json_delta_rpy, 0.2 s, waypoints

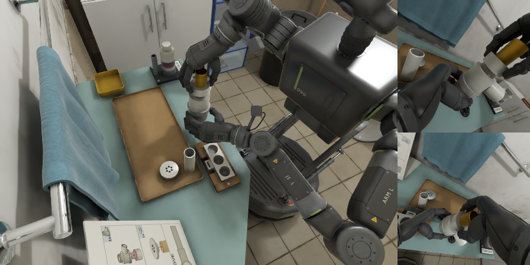R 443 -176 972, 1 1 -100, 93 -38 0, 45, tips 8 17 124, 25 76 125, 6 78 125, -10 43 56, -22 42 51. L 444 -172 863, -17 -95 -24, -98 18 0, 53, tips 15 -15 124, 21 -82 125, 4 -83 126, -13 -75 122, -28 -77 109. Base. Camera 714 182 1392, -35 -45 -82, -82 57 4

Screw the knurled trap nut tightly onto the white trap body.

{"right": {"position": {"x": -0.1, "y": -0.2, "z": 0.6}, "rotation": {"roll": 0.0, "pitch": 0.0, "yaw": 1.4}, "grip": 0.31, "thumb": {"thumb_x": 11.9, "thumb_y": 40.1, "thumb_z": -13.0}, "index": {"index_x": -3.5, "index_y": -19.6, "index_z": -4.4}, "middle": {"middle_x": -0.2, "middle_y": -21.4, "middle_z": -6.5}, "ring": {"ring_x": -0.1, "ring_y": 0.2, "ring_z": -0.1}, "little": {"little_x": 0.4, "little_y": 0.0, "little_z": -0.1}}, "left": {"position": {"x": 0.4, "y": 0.2, "z": -0.3}, "rotation": {"roll": 0.0, "pitch": 0.1, "yaw": 0.0}, "grip": 0.40, "thumb": {"thumb_x": 4.5, "thumb_y": -39.6, "thumb_z": -12.0}, "index": {"index_x": -0.1, "index_y": 24.8, "index_z": -4.5}, "middle": {"middle_x": 0.3, "middle_y": 15.9, "middle_z": -3.2}, "ring": {"ring_x": 0.2, "ring_y": 0.2, "ring_z": 0.0}, "little": {"little_x": 0.1, "little_y": 0.2, "little_z": 0.0}}, "base": {"forward": 0.1, "left": 0.0, "turn_left": 0.0}}
